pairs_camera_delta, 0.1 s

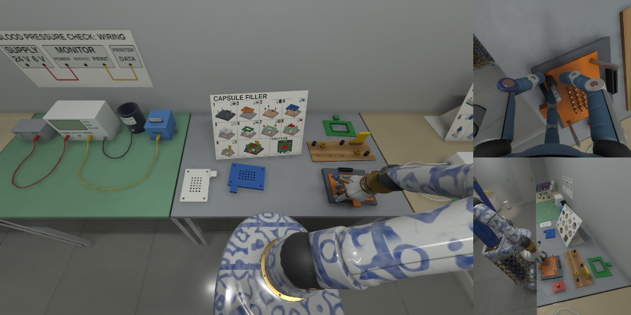R 419 144 748, -8 35 93, 81 -52 27, 29, tips 0 -22 147, 19 11 146, -19 11 146. Base. Head 0 55. Camera 750, 0 -57 -82

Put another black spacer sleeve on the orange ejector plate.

position x=+2 y=-23 z=-27 rotation rx=+0.3 ry=+0.0 rz=+0.0 grip=-1 thumb thumb_x=+0 thumb_y=+0 thumb_z=+0 index index_x=+0 index_y=-1 index_z=+0 middle middle_x=+0 middle_y=+0 middle_z=+0 | base forward=+0 left=+0 turn_left=+0.0
